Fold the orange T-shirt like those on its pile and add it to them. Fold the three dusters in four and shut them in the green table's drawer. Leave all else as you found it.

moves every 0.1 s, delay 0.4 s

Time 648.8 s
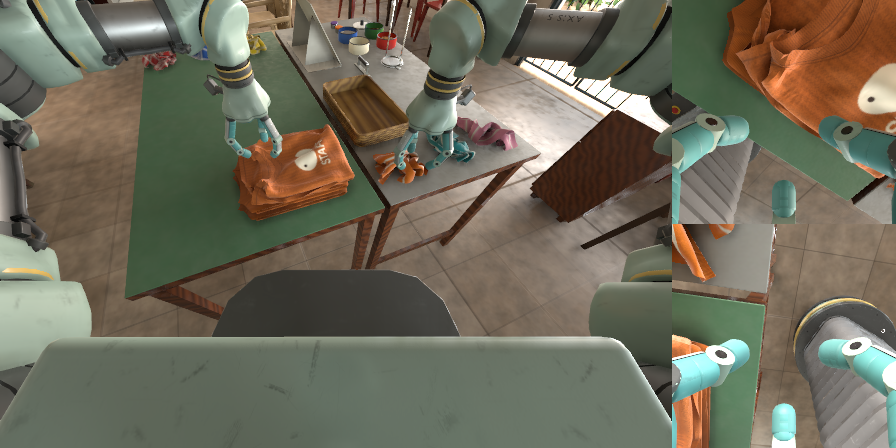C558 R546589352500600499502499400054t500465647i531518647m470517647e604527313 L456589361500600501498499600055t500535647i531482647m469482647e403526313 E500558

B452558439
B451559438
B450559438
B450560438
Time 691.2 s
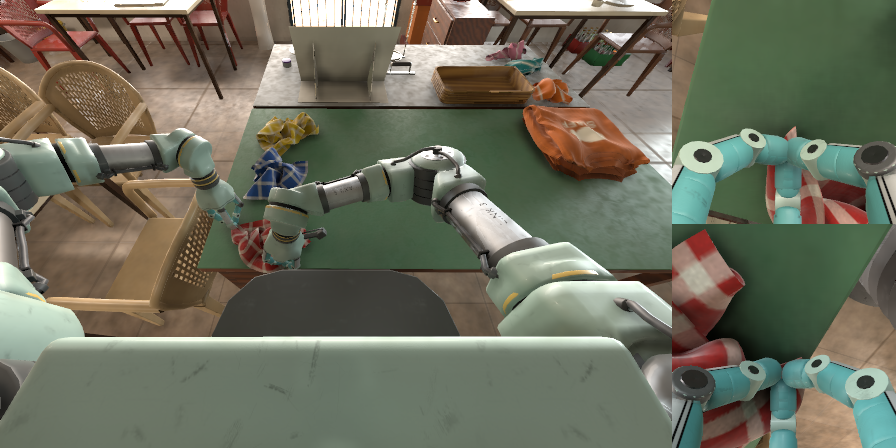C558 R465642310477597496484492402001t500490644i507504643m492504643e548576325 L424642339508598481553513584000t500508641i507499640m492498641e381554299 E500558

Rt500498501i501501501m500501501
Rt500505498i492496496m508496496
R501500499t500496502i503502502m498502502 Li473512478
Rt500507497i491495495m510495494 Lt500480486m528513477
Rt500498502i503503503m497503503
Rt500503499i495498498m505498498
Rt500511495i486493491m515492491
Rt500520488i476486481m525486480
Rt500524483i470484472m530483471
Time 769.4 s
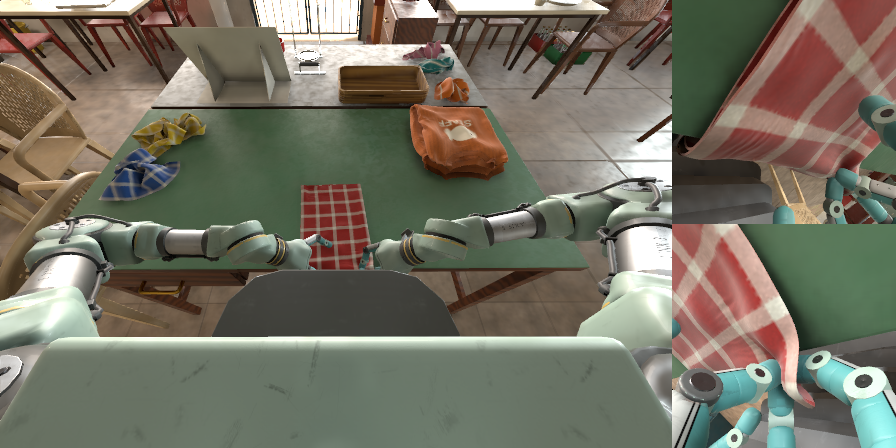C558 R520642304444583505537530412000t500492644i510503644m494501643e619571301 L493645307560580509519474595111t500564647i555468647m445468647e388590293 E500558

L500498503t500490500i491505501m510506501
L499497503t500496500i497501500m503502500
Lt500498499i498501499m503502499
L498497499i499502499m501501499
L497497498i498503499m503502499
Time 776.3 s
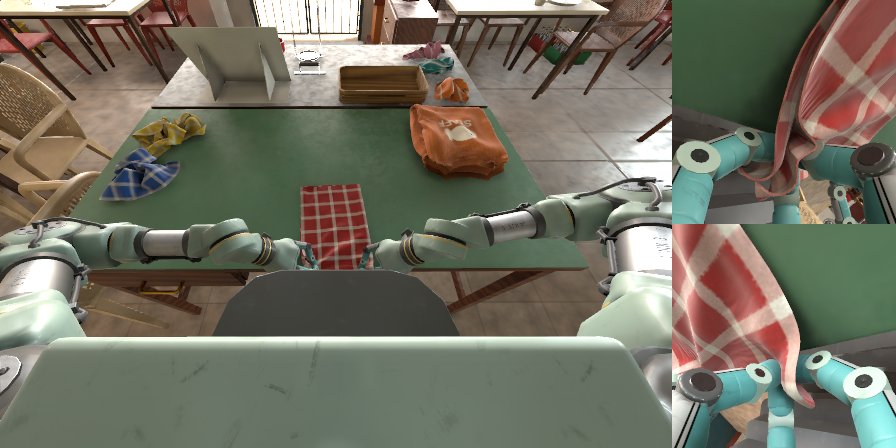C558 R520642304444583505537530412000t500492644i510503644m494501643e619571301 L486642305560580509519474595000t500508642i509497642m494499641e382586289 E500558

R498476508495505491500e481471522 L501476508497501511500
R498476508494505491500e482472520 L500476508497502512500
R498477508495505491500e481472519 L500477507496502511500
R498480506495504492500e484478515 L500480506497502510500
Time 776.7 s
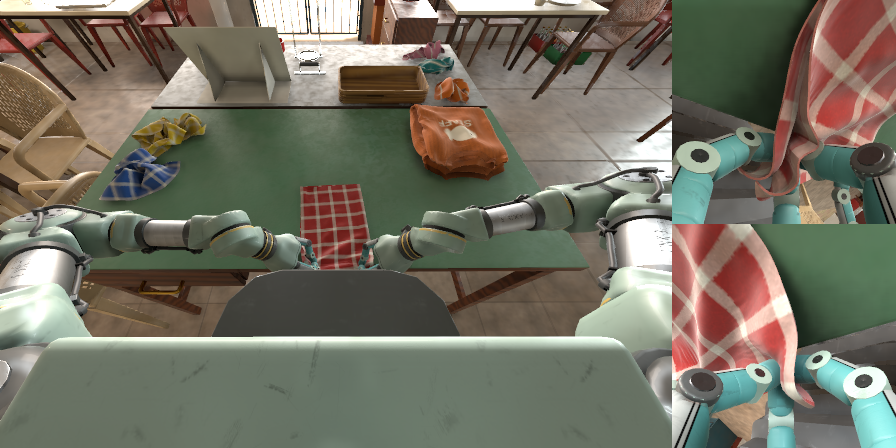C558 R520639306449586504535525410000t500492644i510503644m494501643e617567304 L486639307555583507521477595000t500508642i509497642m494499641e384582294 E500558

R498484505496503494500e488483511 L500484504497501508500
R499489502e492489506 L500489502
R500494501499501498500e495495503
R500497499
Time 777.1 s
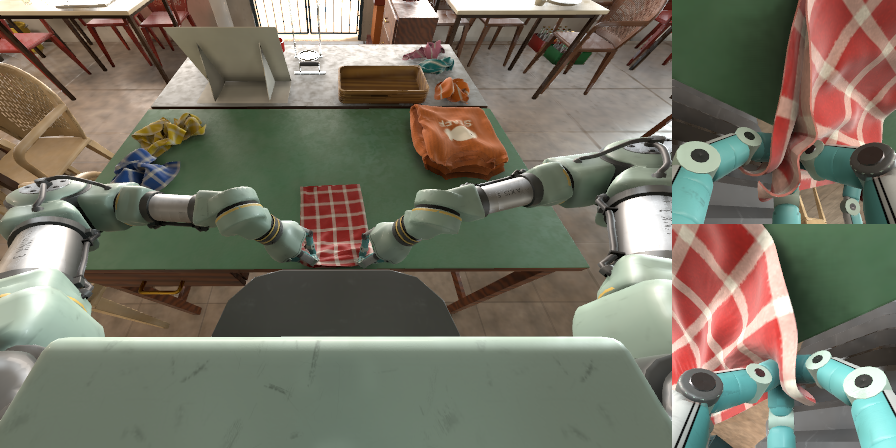C558 R519632309458591501532517407000t500492644i510503644m494501643e611559311 L486632309544590503526484595000t500508642i509497642m494499641e390574303 E500558

hold
hold
R500495504 L499495503
R500490509500500499500 L499490507500500501500
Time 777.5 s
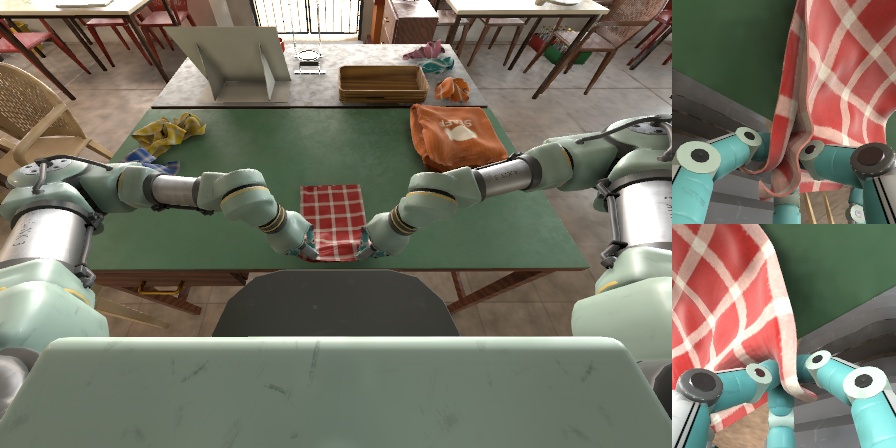C558 R519628310462593499530512405000t500492644i510503644m494501643e608554313 L486628311538593500527488595000t500508642i509497642m494499641e393569308 E500558

R499484517 L499483514
R499480521500500498500 L499479519500500502500
R499478526500500498500 L498478524500500502500
R498478528500500498500 L498479526500500502500
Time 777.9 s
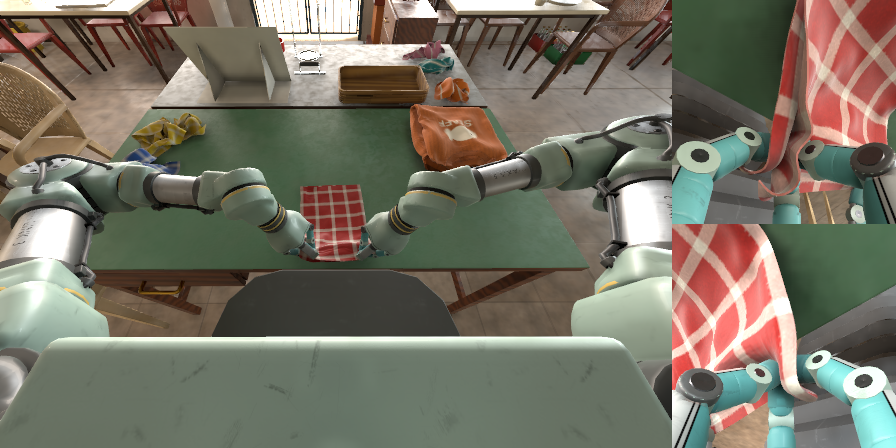C558 R519627311463593499530511405000t500492644i510503644m494501643e608554314 L485627311538593500527489596000t500508642i509497642m494499641e394569308 E500558

R498481530500500498500 L498482527500500502500
R498484531 L498484529
R498486532499500499500e492487505 L497486530499500501500
R498488533498500499500 L497487533498501500500
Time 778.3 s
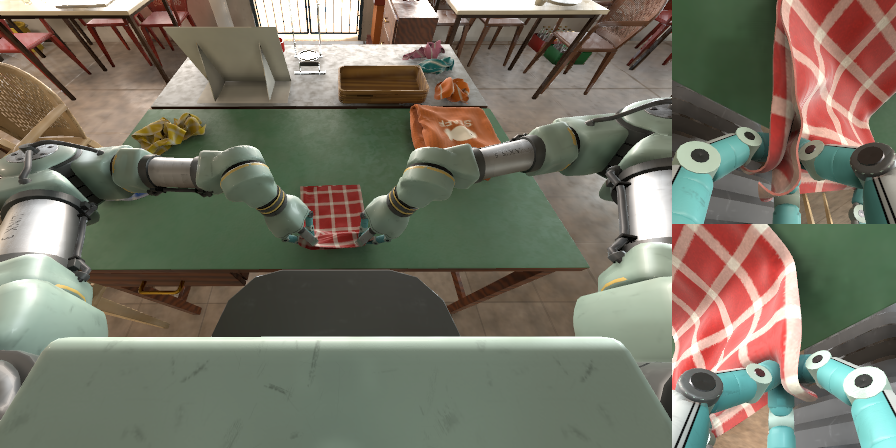C558 R519621318465594499531511405000t500492644i510503644m494501643e607549314 L485621318536593500527489596000t500508642i509497642m494499641e394564309 E500558

R498489534497500500500 L497489534497501500500
R498491535497500500500 L497491535497501500500
R498494535496499500500 L497494535497500500500
R498497535497499500500 L497497535497500500500
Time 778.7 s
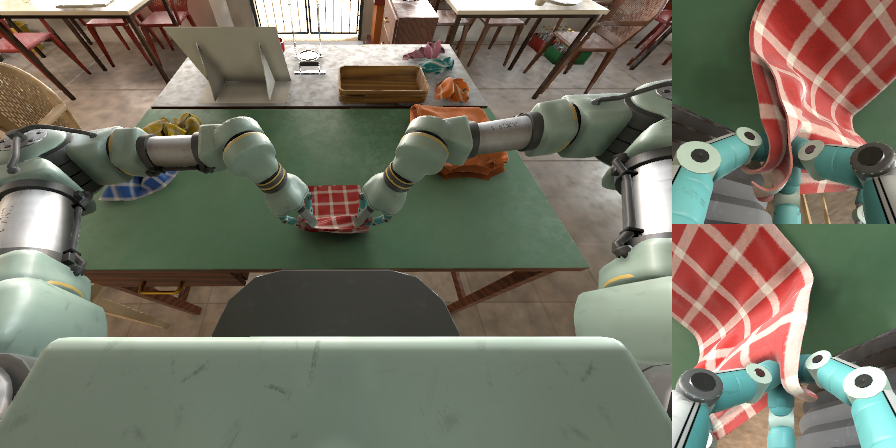C558 R518617328466594498531510405000t500492644i510503644m494501643e605544316 L484617327534594499528490596000t500508642i509497642m494499641e395559311 E500558

R498501535496499500500 L497500535496501500500
R498504535496500500500 L497503536496501500500
R499506535496500500500 L497506535496501500500
R499508534497500500500 L496509534496501501500
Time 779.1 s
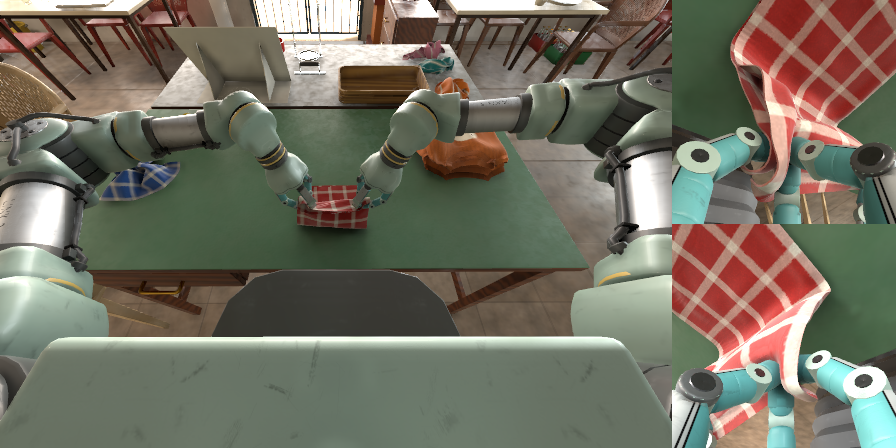C558 R517614340466594494532506405000t500492644i510503644m494501643e601542318 L483614339535594496528494596000t500508642i509497642m494499641e398557313 E500558

R499511532497499500500 L497512532497501501500
R499514530497499500500 L497514530497500501500
R499518528497499499500 L497519528497500500500
R499522527497500499500 L497522527497500500500
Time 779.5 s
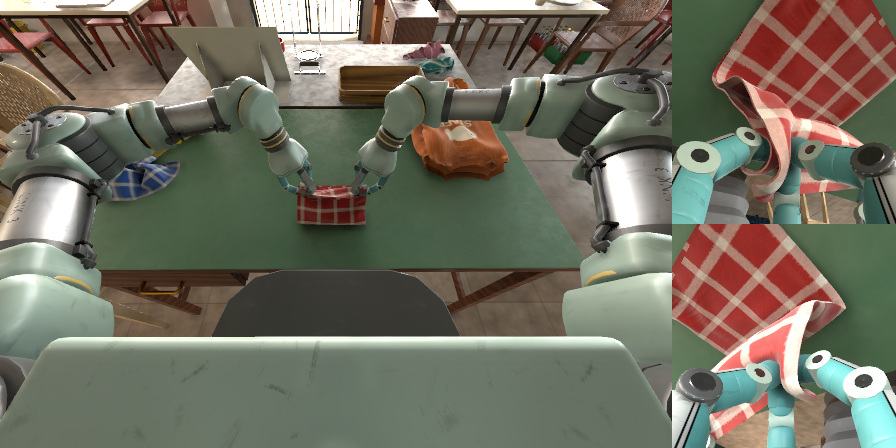C558 R516616351466594490532501405000t500492644i510503644m494501643e595544321 L482616351535593491529499596000t500508642i509497642m494499641e403556316 E500558

R499526524497500499500 L497526524497501500500
R499528521497500500500 L497528521
R500530518 L498530518498500501500
R500530515m530485473 L498531514499500501500
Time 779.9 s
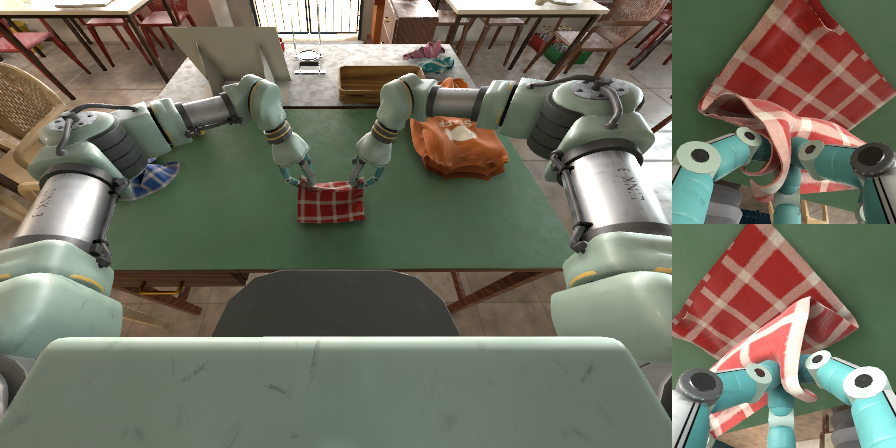C558 R515621361466593485533497406000t500492644i510503644m494501643e588548324 L481621361535593487530503595000t500508642i509497642m494499641e409558319 E500558

R501527511 L498528510
R501522507 L498523507i471514477
R501514503 L499514503
L499507500
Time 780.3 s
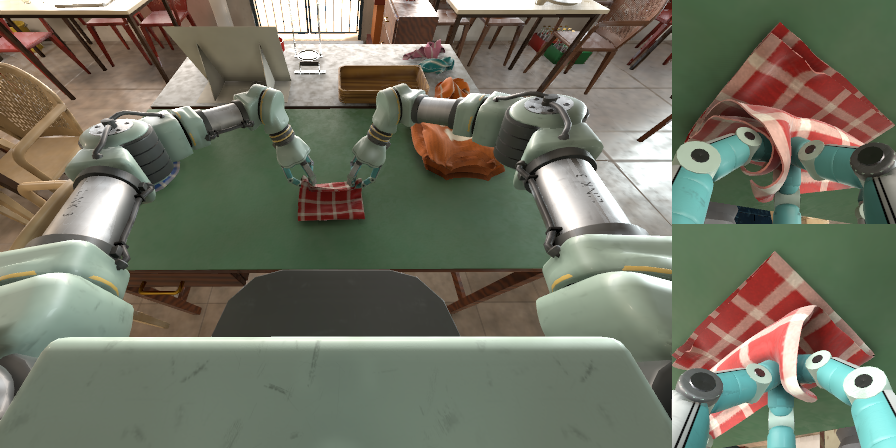C558 R515630369466592482534494406000t500492644i510503644m494501643e579555326 L481630368535592483530506595000t500508642i509497642m494499641e417562321 E500558

hold
Lm527512477
hold
hold
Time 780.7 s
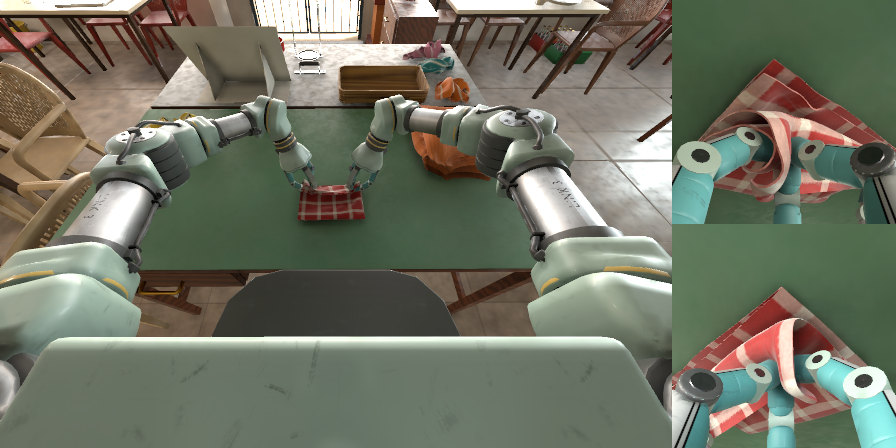C558 R514637371466592482534494406000t500492644i510503644m494501643e574560327 L481637371535592483531506595000t500508642i509497642m494499641e422566322 E500558

R501494496 L499495495
R502489492501500499500 L499489492501500500500
R502481487502500499500 L500481487502500500500
R503476483503501499500 L500476482503500500500
R503473479 L500474478
R503474477503501500500 L500474476503499501500
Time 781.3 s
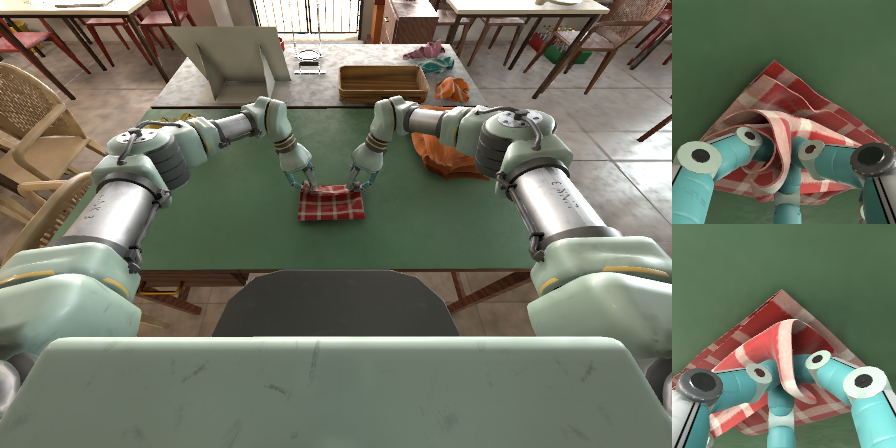C558 R514637371466592482534494406000t500492644i510503644m494501643e574561327 L481637370534592483531506595000t500508642i509497642m494499641e422567322 E500558

R503476476 L500477475i471514476
R503479475503500500500 L501479474503499501500
R503481472503501500500 L501482471
R504483468503501500500 L501484467503500500500
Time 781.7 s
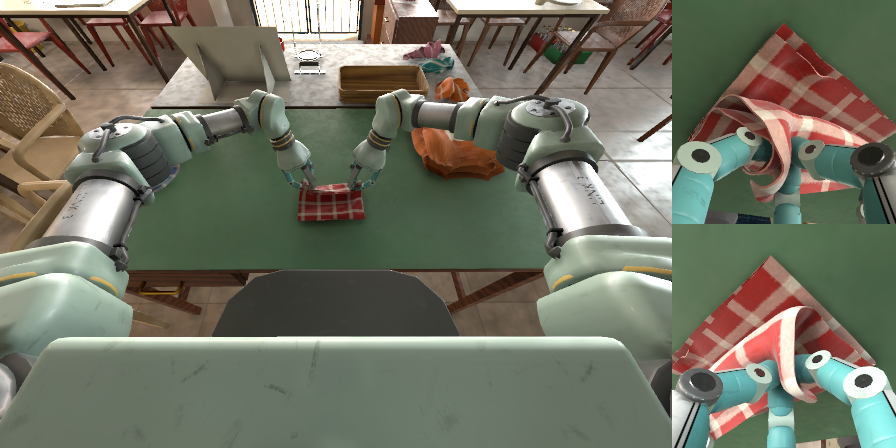C558 R515630367467593485533496406000t500492644i510503644m494501643e580556326 L481630365535593486531503595000t500508642i509497642m494499641e416563321 E500558

R504484464503501500500 L502485463503500500500
R504486461504501499500 L502486461504499500500
R504488462504501499500e518486491 L502488463504499500500
R503490467504501500500 L501490467504499500500e485496492
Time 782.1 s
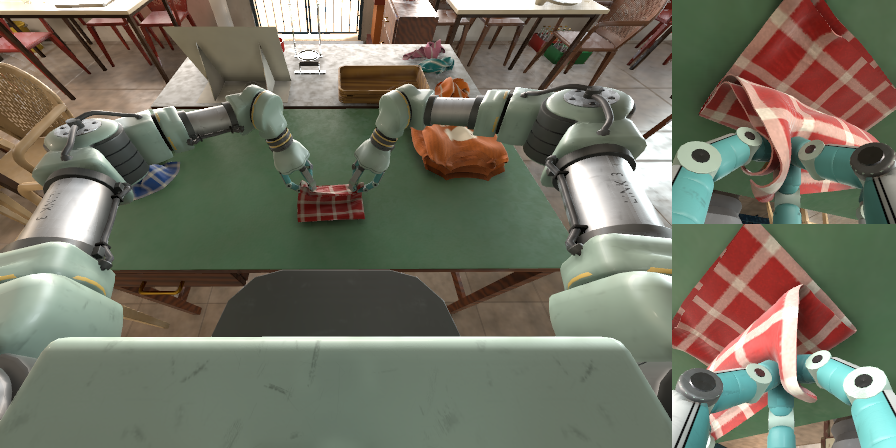C558 R515624359466593488533500405000t500492644i510503644m494501643e588550324 L482624358534593489530501596000t500508642i509497642m494499641e409560318 E500558

R502494479502500500500 L500494479502500500500
R501498493500500500500 L499498493500500500500
R500504509498500500500 L499505509497501500500
R500510521496500500500 L498511521496501500500
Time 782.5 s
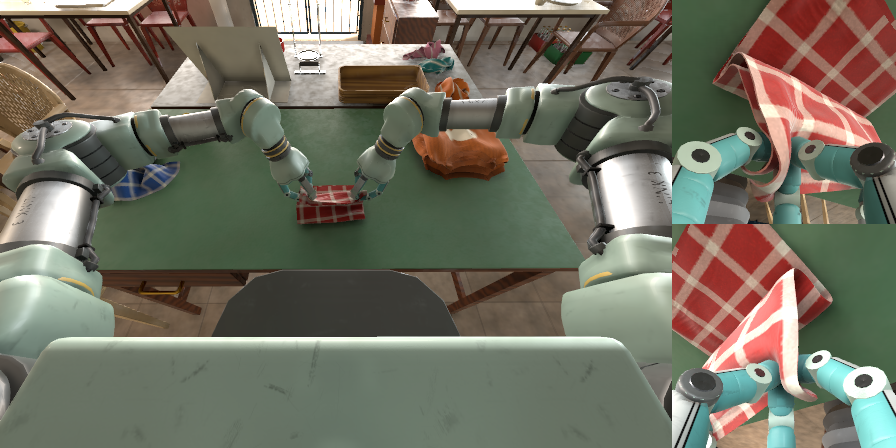C558 R516619348466594492532504405000t500492644i510503644m494501643e596546321 L482619347535594493529496596000t500508642i509497642m494499641e402558315 E500558

R499513529495499500500 L497514529495501501500
R499516531495499500500 L497516530495501501500
R499517529496499499500 L497518528496501500500
R499519525496499499500 L497520525496501500500
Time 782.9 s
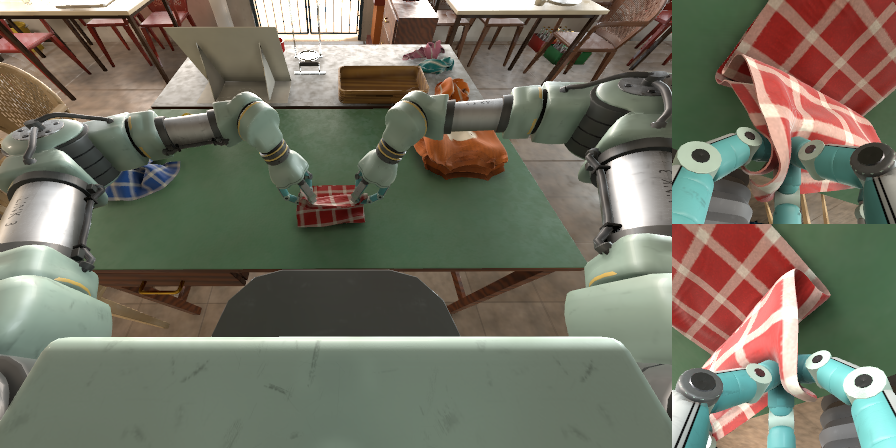C558 R516620347466594492532504405000t500492644i510503644m494501643e597544320 L483619345535593493529496596000t500508642i509497642m494499641e400558315 E500558

R499521522497500499500 L497522522496500500500
R500523520497500500500 L497524520496500501500
R500525518498500500500 L497526518
R500526516 L498526515
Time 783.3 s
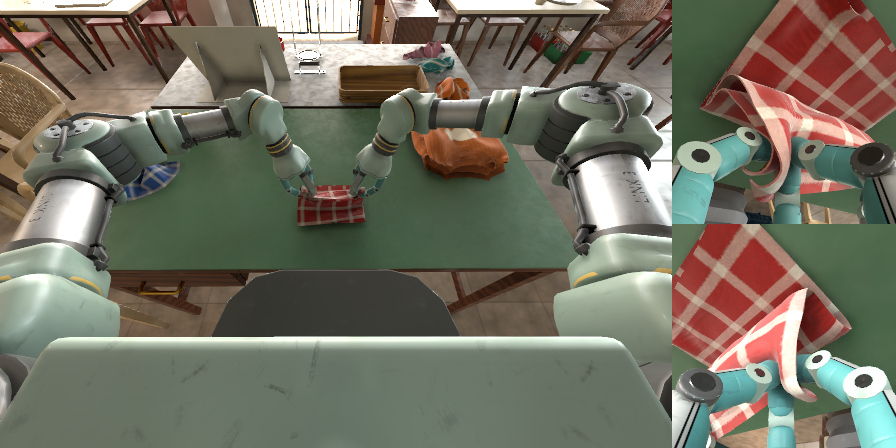C558 R516625356466593486533498406000t500492644i510503644m494501643e591549323 L482625355535593487530502595000t500508642i509497642m494499641e406560317 E500558

R501523512 L498523511
R501519508 L498519507
R501511504 L498512504
hold
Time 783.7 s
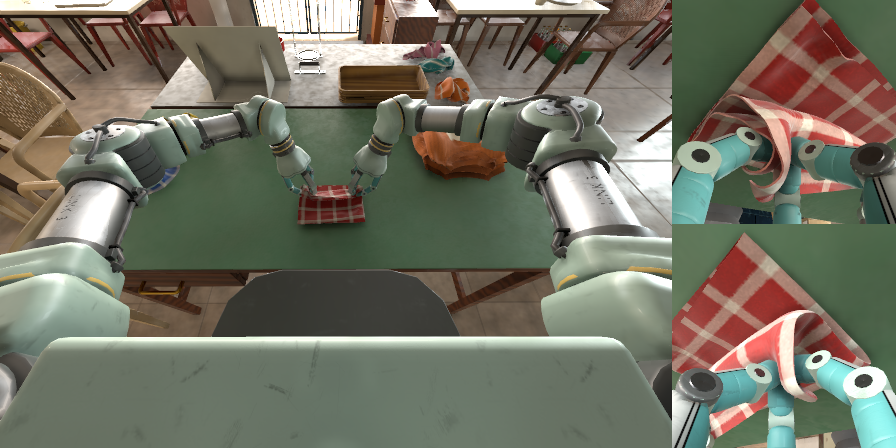C558 R515633363466592482533494406000t500492644i510503644m494501643e583554325 L481633362535592483530506595000t500508642i509497642m494499641e413564320 E500558

hold
hold
hold
hold
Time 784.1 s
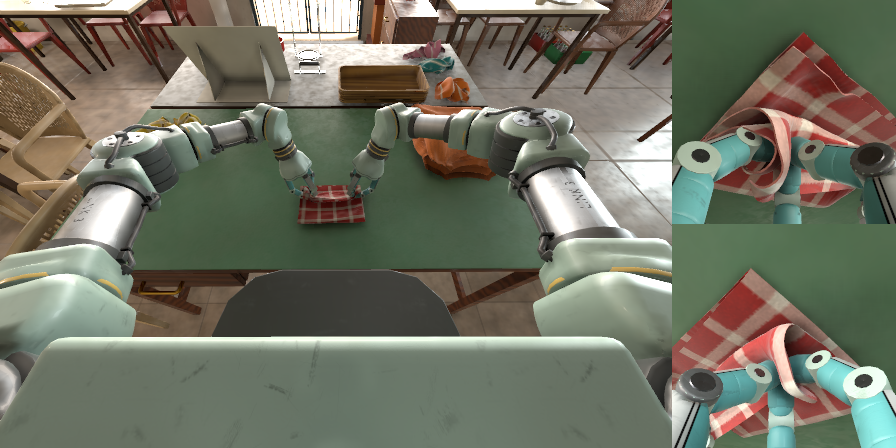C558 R515639366466592482534494406000t500492644i510503644m494501643e579560326 L481639365535592483530506595000t500508642i509497642m494499641e417567321 E500558

hold
L500499498501500500500
R500498498501500500500 L500498498
R499496498502501501500t500519488i472487480m523489482 L501497498502500499500
R498495499503501502500t500504497i489496494m507498496 L501496498503500498500t500481488i473513479m525511480
R497495499504501502500t500494501i501504501m495505503 L502496498504500498500t500485491i477511484m521509485
R497495499504501502500t500491502i505506502m491508504 L502496498504499498500t500486492i478510486m519508487
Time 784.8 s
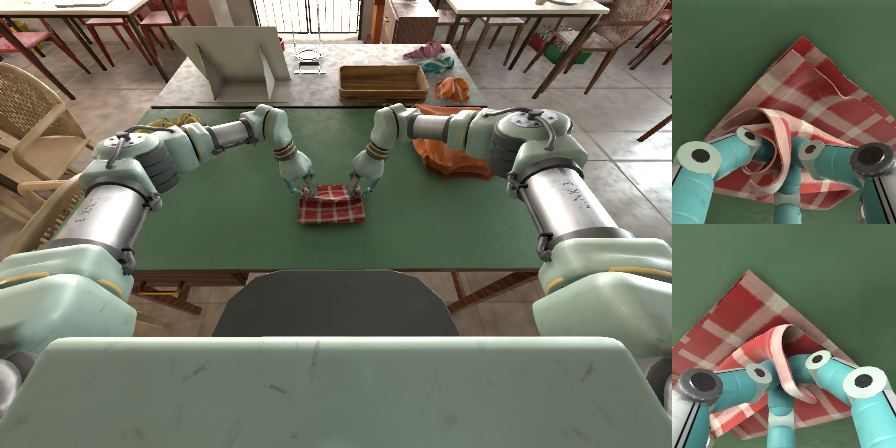C558 R515639366466592482534494406000t500492644i510503644m494501643e578560326 L481639365535592484530505595000t500508642i509497642m494499641e417568321 E500558

R497496499504501502500t500489502i506507502m489509504 L503496499503499498500t500491495i484507491m513505492
R497496499503501502500t500493501 L503496500503499498500t500503501i497499500m500497501
R497496499503501502500t500495500i505503500m495503500 L502496500503499498500t500511503i507493503m490491504
R497496499503500502500t500497500i504502500m497502500 L502496500504499498500t500512503i508492504m488490505
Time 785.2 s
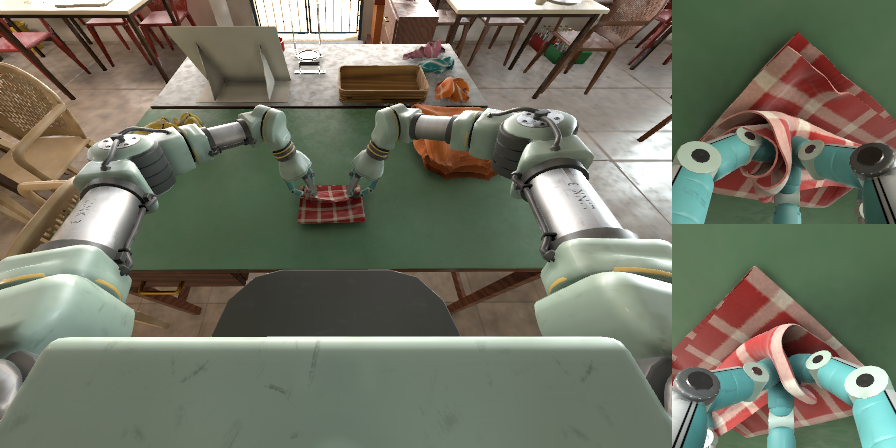C558 R514638366464592486533498406004t500489645i510504645m492503644e580560326 L481638365536592487530502595000t500508643i509497642m494499642e416568320 E500558

R498496500504500503500t500496501i504502500m497502500 L501496500504499497500t500513503i512491503m485489504
R498496501504501503500t500496500i504502500m496502500 L502496502504499497500t500506501i506496502m493495502
R499496506507502505500t500496500i504502500m496502500 L501496506507499495500t500506500i506497500m494497500
R499496511510503506500 L502497511510498494500t500503500
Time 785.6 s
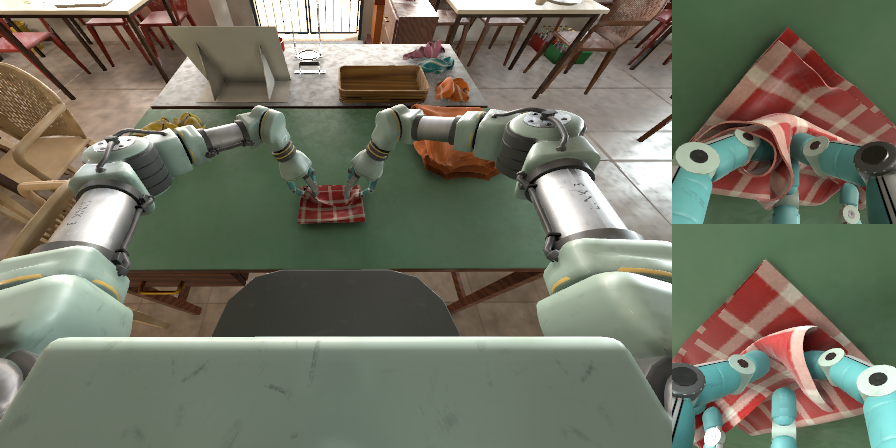C558 R513637367462592489532502405023t500480646i517510647m483510647e582559325 L482637365539592490529498596010t500514645i511494644m490495644e414568319 E500558

R500497516510502506500t500497500i503501500m497502500 L501498516510498494500t500504500i504498500m497498500
R500498519509502505500i502501500 L500498519509498495500
R500498522 L500498522
R500499523t500499500i501501500m499501500 L499499522m499499500
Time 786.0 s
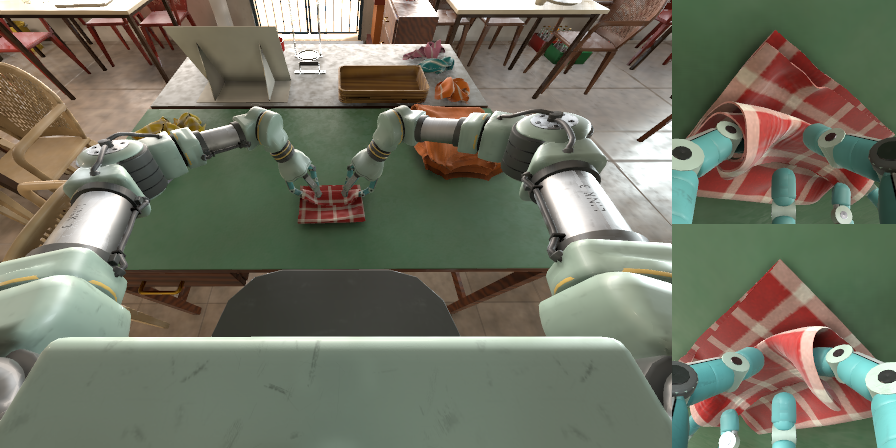C558 R512636368458591495530509405033t500475647i521513647m479512647e584560324 L483636367542591496528491596032t500525646i520488647m479488647e412569318 E500558

R499498521 L500498521
R500498519t500499500i501501500m499500500 L499497520t500501500i501499500m499500500
R500497515i501500500m499500500 L499496516m499500500
R501496511t500499500i501500500 L498495512t500501500i501499500m498500500
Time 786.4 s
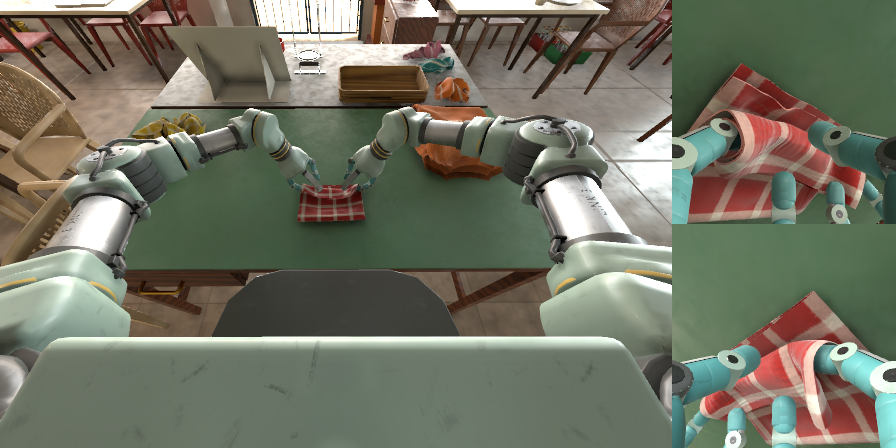C558 R512636375454588504528519406038t500473647i523514647m477514647e586562324 L483636374547588505525481595038t500527647i523486647m477486647e410571317 E500558

R503491507t500499500i501500500 L497491509t500501500i501500500
R505486506t500498500m499501500 L495487507t500501500i501500500m499499500
R507481505t500499500 L493481506t500501500i501500500m499499500
R508478503 L492478504
